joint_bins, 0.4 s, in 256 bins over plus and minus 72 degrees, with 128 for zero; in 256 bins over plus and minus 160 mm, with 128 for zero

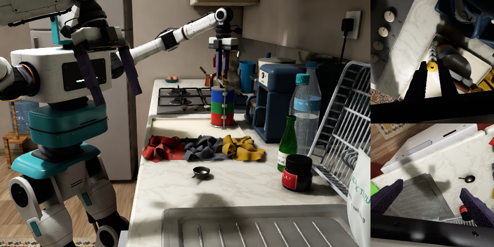R joints 139 45 -109 96 -72 88 -133, 508 -240 270, 38 0 -93, 0 100 0, 128. L joints 132 64 -111 70 101 -112 -103, 447 508 212, 0 0 -100, 95 -30 0, 23. Torso joints 335. Base. Camera 1061 -867 446, -48 83 -29, 86 50 0

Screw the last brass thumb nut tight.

128 128 128 128 128 128 128 255 129 128 126 128 129 129 100 0 128 128 128 128
